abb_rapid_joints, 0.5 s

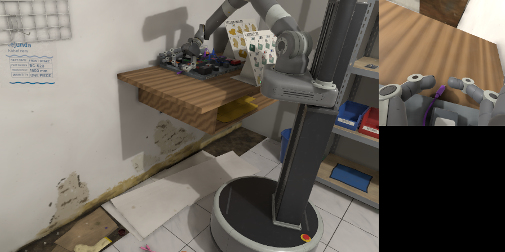R joints 54 55 15 81 16 79 -77, 618 -260 906, 35 67 -66, 94 -28 21, 23, tips 0 -24 158, 30 125 157, 0 22 160, -30 125 157. Torso joints 754. Base. Camera 218 1287 1351, 18 -87 -45, -97 -23 7
MoveAbsJ [53.6,54.9,14.7,80.9,15.8,78.8,-76.8], vmax, fine, tool0;
g_MoveTo 22.5;
Set_thumb [0.0,-24.3,157.8];
Set_index [30.3,124.8,156.7];
Set_middle [0.0,21.6,159.8];
Set_ring [-30.3,124.6,156.7];
Set_torso [754.4];
Set_base [0.0,0.0,0.0];

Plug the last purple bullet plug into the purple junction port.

MoveAbsJ [42.7,39.7,6.2,96.0,21.0,53.9,-58.0], vmax, fine, tool0;
g_MoveTo 24.4;
Set_thumb [0.0,-25.2,157.9];
Set_index [30.3,125.2,156.6];
Set_middle [0.0,22.3,159.9];
Set_ring [-30.3,124.7,156.6];
